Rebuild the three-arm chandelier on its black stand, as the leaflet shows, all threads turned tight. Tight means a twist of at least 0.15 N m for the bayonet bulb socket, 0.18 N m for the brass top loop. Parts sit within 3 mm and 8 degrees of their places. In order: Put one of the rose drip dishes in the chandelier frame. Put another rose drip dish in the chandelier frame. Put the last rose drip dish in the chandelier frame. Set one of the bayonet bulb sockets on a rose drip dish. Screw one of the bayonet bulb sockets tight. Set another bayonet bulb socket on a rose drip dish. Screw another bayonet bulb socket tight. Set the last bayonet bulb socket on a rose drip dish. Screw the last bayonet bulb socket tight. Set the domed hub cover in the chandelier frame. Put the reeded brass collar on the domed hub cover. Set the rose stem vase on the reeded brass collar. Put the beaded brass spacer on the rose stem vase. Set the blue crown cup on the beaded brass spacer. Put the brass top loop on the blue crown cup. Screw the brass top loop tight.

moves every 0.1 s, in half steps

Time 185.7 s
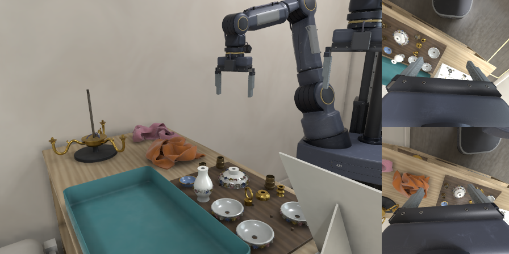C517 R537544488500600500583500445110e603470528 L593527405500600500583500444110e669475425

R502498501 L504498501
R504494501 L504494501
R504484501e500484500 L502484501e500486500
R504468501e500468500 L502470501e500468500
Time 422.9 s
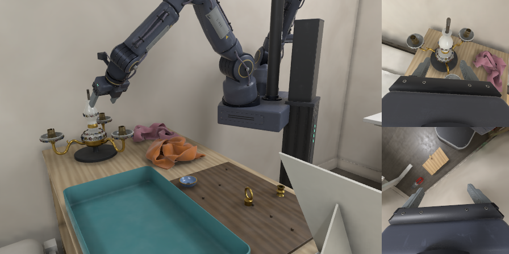C517 R632523661500600500400500502110e619442588 L420550493447571547566501575076e504456491

L610512441491512489500
L617518441487514487493
L619520446486514486500
L617518447486514486497
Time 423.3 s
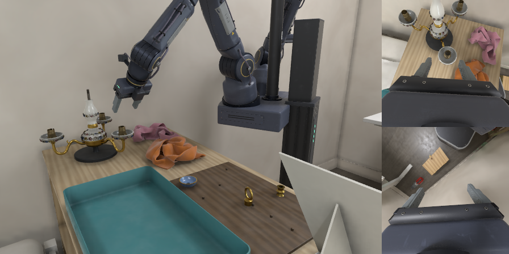C517 R632523661500600500400500502110e619442588 L444553481457578545572501569069e512451491

L617518447486516486500
L619518446485516487497
L617518444485514487500
L617520444485514487497
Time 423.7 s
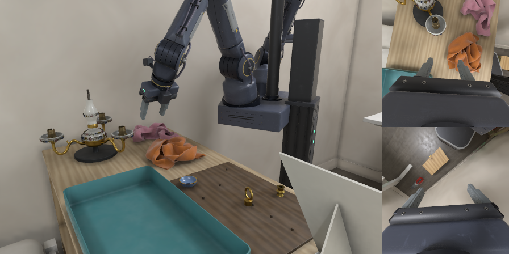C517 R632523661500600500400500502110e619442588 L470557469469586540579501561063e517449491

L613518446485516487500
L614518444483516489497
L614518444483514489500
L618518443483514489497
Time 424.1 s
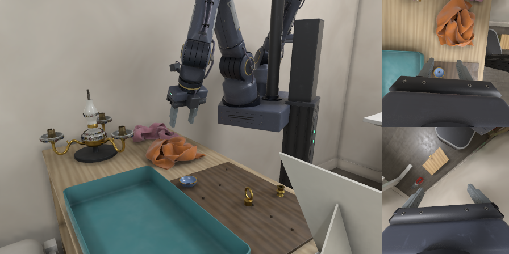C517 R632523661500600500400500502110e619442588 L495561457480593532586501552057e519449490

L613518446485514490500
L614516444484514492497
L616516443482514490500e511510475
L617516441482514490497
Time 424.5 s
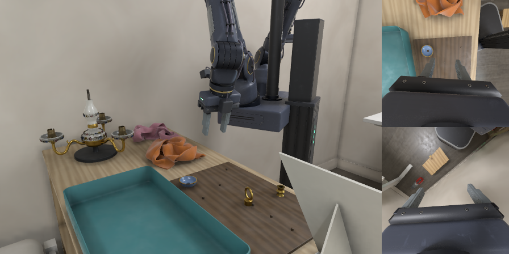C517 R632523661500600500400500502110e619442588 L520564445489597522591500542051e520451486

L612516445482514493500
L613516443481514492497
L611518442481514492500
L609524445482514493500
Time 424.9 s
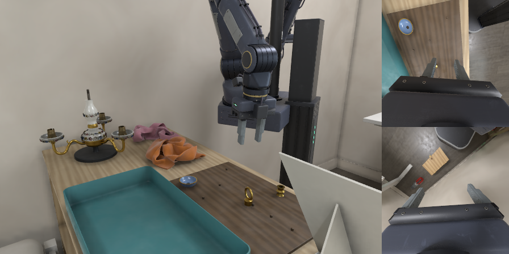C517 R632523661500600500400500502110e619442588 L544568433496599510595500533045e523455478

L595540452484512494500
L575558464487508497500
L549574476491506498500
L524580486494504498497
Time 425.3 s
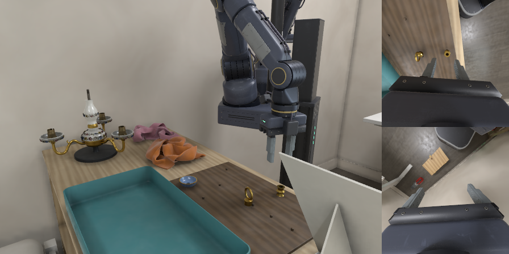C517 R632523661500600500400500502110e619442588 L561580425499600502597501526045e528465466

L508570494
L502550501
L497526503
hold
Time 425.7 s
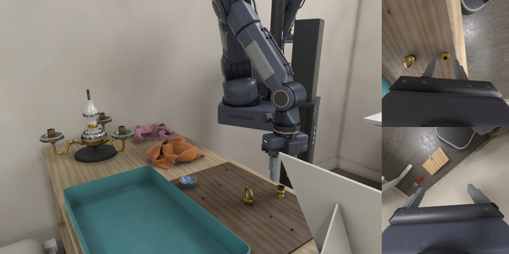C517 R632523661500600500400500502110e619442588 L563592424500600500597500525042e529472459

L499498502
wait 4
L497498503
hold
L497498503
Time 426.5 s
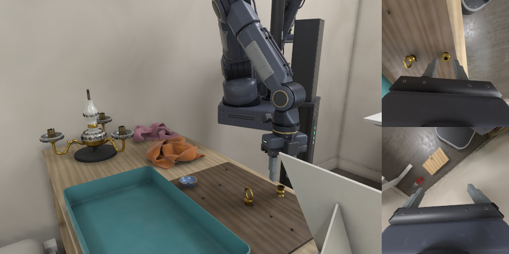C517 R632523661500600500400500502110e619442588 L562592424500600500597500525042e529472460

hold
hold
L500512500
L500526500
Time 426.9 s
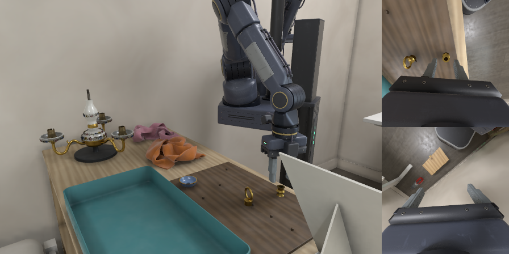C517 R632523661500600500400500502110e619442588 L562594424500600500597500525042e529472459

L502538501
L502540501
L500536503
L499526502
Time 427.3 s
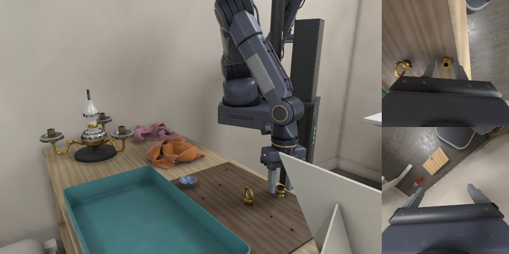C517 R632523661500600500400500502110e619442588 L562602424500600500597500525042e531478455

L500514503
hold
hold
L499498502500500500460
L499498502500500500460
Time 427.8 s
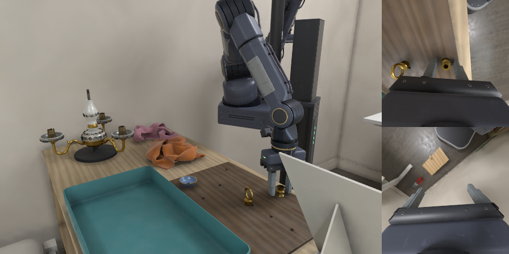C517 R632523661500600500400500502110e619442588 L562603424500600500597500525042e531479454

L499498502500500500460
hold
L500498503500500500474
hold
hold
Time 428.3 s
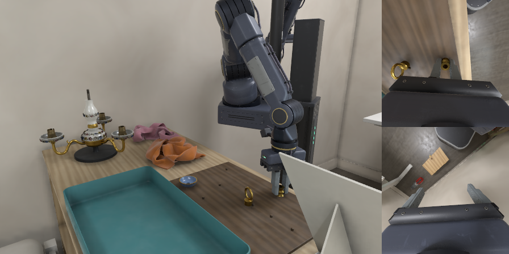C517 R632523661500600500400500502110e619442588 L562603424500600500597500525020e531479454

hold
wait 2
L500476500
L500450500
L499422502
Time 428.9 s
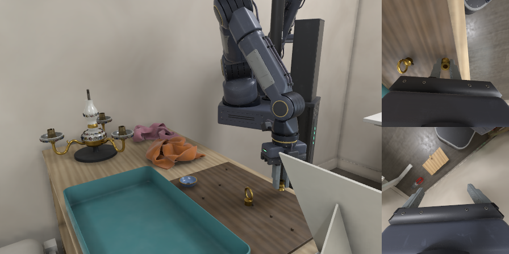C517 R632523661500600500400500502110e619442588 L562596424500600500597500525020e530476457

L499404504
L497396503
L489396504
L460414511500504500500
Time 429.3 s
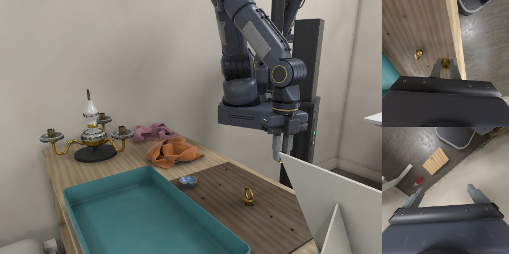C517 R632523661500600500400500502110e619442588 L560574424500600500597500525020e527463468

L424434520500510500500
L397452520501512498500
L387464517501514498500
L382470516500514500500
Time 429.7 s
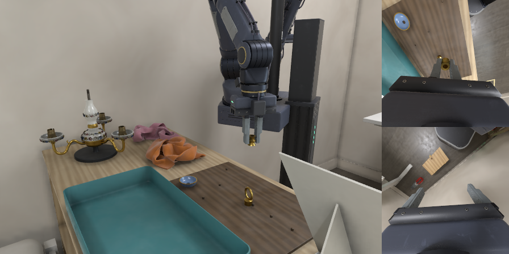C517 R632523661500600500400500502110e619442588 L538565428501600500599499515020e522453481

L385472519499514502500
L384472526500514503500
L385472534502514501500
L388472540500514500500
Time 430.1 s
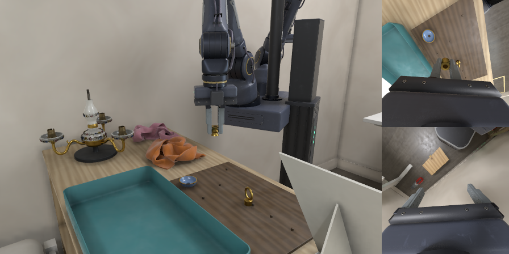C517 R632523661500600500400500502110e619442588 L513559433500600500600500505020e520448490

L392474545500512500500
L394474552500514500500
L396472559500514500500
L399472564502514501500
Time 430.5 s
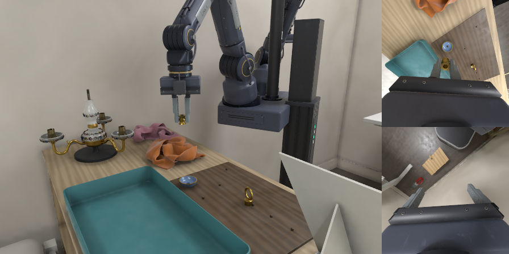C517 R632523661500600500400500502110e619442588 L490553445501600500600499495020e521445496

L407474571502514501500
L412472577499514502500
L415470583500514500500
L418472580500512500500
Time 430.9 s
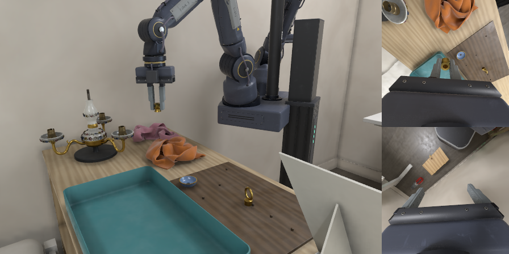C517 R632523661500600500400500502110e619442588 L471547461501600500599499485020e522444499

L415472580502512501500
L415472577502514501500e481508495
L410470576500514500500
L407470571500514500500
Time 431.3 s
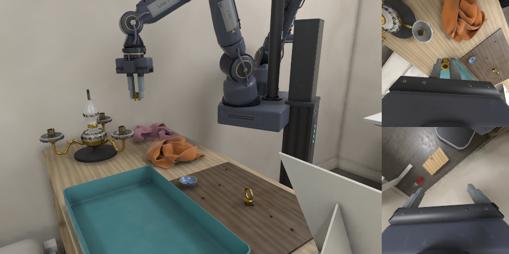C517 R632523661500600500400500502110e619442588 L452541477500600500597499475020e518445499

L404468571502514501500
L407470568502514501500
L407470568500514500500
L405472567500512500500
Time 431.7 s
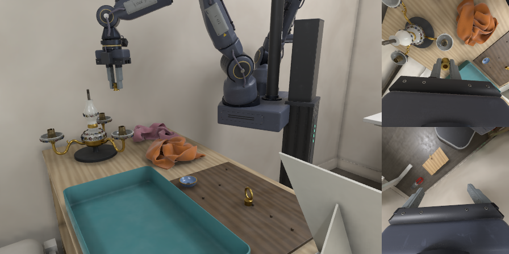C517 R632523661500600500400500502110e619442588 L431535492501600500594499465020e506450500

L402474567499510502500
L399482564499508502500
L400490560
L407496555502502501500
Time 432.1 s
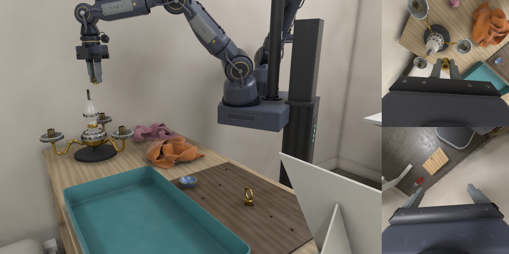C517 R632523661500600500400500502110e619442588 L409532505501600500592499461020e488461506

L426502542
L451512527
L477520512
L495514503
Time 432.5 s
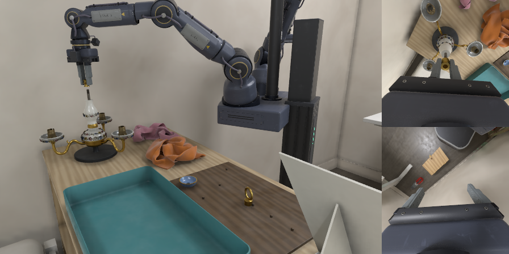C517 R632523661500600500400500502110e619442588 L400535510501600500592500461020e478471511

hold
hold
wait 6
L504498498
hold
